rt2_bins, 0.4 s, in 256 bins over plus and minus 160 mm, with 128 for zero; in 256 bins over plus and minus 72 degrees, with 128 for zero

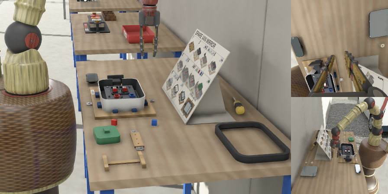R 632 117 151, -3 -1 -100, 87 -49 -2, 37. Base. Camera -467 -1617 658, 50 80 -33, 85 -53 1

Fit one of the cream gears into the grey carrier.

0 194 96 136 128 127 123 183 128 128 128
